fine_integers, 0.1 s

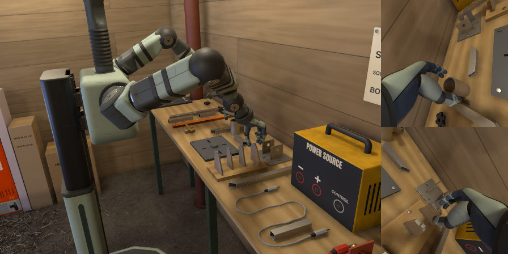R 525 -201 96, 1 0 -100, 99 11 1, 29, tips 13 19 104, 20 60 105, 5 60 105, -8 34 56. L 596 93 80, 0 0 -100, -78 62 0, 61, tips 13 -2 105, 20 -76 105, 5 -76 105, -8 -34 56. Base. Camera -7 -1084 572, 29 88 -37, 94 -33 -6
52482,-20109,9617,20924,23371,87,2898,1291,1861,10448,1972,6026,10507,508,6012,10532,-833,3351,5568,59555,9294,8046,13656,-28235,35,6070,1292,-233,10478,1967,-7568,10547,512,-7557,10522,-842,-3368,5599,0,0,0

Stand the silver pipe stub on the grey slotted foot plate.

52521,-20131,8123,20926,23374,98,2928,1279,1842,10464,1970,6083,10533,511,6006,10535,-829,3344,5567,59673,9329,6475,13657,-28248,34,5356,1292,-621,10478,1967,-7177,10547,512,-7139,10522,-841,-3389,5633,-5,-19,0
